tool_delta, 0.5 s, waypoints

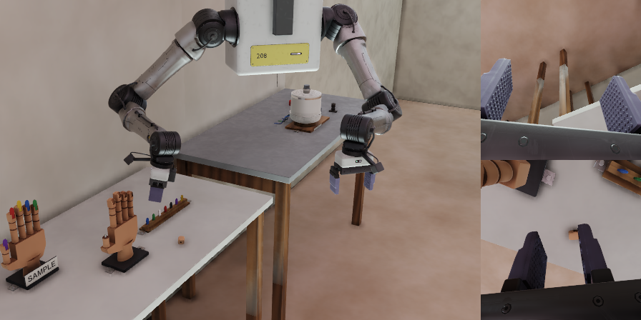R -259 757 1561, -22 98 -1, -6 -1 100, 36. L 317 668 1436, 0 100 0, -96 0 -27, 94. Camera 1719, 0 38 93, 100 0 0

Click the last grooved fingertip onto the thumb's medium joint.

R471508514500454557500 L500501500
